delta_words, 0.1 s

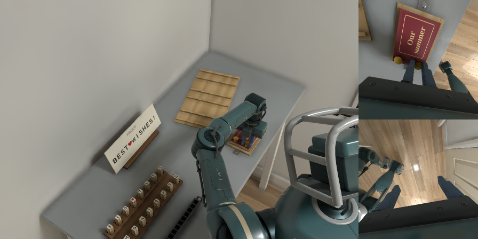R 575 1013 826, 0 100 0, 56 0 83, 95. L 258 1111 947, -1 100 0, 87 1 -50, 19. Base. Camera 1155, 0 72 69, 100 0 0

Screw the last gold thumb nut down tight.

R right 0 tipaway 0 L down 1 tipnear 1 cw 29 close 19 B500500500
